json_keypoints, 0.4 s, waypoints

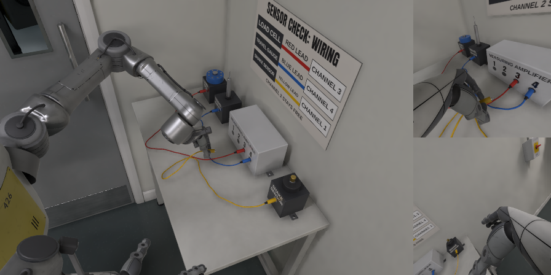R 470 -80 328, 45 74 -50, 84 -55 -5, 104, tips 9 -10 133, 25 112 135, 7 113 135, -11 113 131. L 572 404 85, 38 -14 -91, -8 -99 12, 0, tips 18 -39 122, 19 -63 123, 7 -48 70, -11 -46 62. Camera 525 -321 894, 4 70 -71, 100 -6 0
{"right": {"points": [415.4, -168.5, 387.8, 418.2, -45.9, 331.3, 521.7, -113.4, 325.4], "thumb": [8.8, -9.9, 133.1], "index": [24.9, 112.2, 134.9], "middle": [6.5, 112.7, 135.4], "ring": [-11.4, 113.1, 131.4]}, "left": {"points": [525.8, 420.3, 194.5, 570.9, 393.5, 86.2, 572.6, 413.6, 83.8], "thumb": [17.8, -38.8, 121.8], "index": [19.2, -63.1, 123.3], "middle": [7.1, -47.6, 70.2], "ring": [-10.8, -45.6, 61.6]}}

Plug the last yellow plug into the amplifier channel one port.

{"right": {"points": [415.3, -168.2, 387.7, 418.2, -45.6, 331.2, 521.6, -113.2, 325.4]}, "left": {"points": [549.3, 500.1, 177.0, 599.6, 484.0, 68.8, 595.8, 503.5, 66.0], "thumb": [18.3, -46.4, 119.5], "index": [19.9, -56.4, 119.7], "middle": [7.1, -48.6, 68.7], "ring": [-10.8, -46.1, 61.0]}}
